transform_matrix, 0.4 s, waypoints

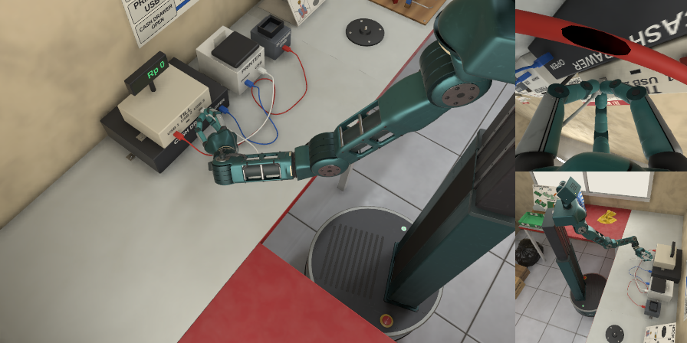R 647 -45 910, 72 -70 -1, 36 36 86, 4, tips 0 -12 151, 6 3 151, -11 6 151. Base. Camera 221 625 1918, 19 -46 -87, -95 -32 -3
matrix: 0.595 0.362 0.717 0.647 0.619 0.363 -0.697 -0.045 -0.513 0.859 -0.008 0.910; gripper: 0.004; thumb: 0.000 -0.012 0.151; index: 0.006 0.003 0.151; middle: -0.011 0.006 0.151
base: 0.000 0.000 0.000

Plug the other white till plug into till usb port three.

matrix: 0.594 0.362 0.719 0.652 0.620 0.363 -0.695 -0.048 -0.513 0.858 -0.009 0.910; gripper: 0.000; thumb: -0.001 0.006 0.141; index: -0.004 -0.004 0.146; middle: 0.008 -0.011 0.135
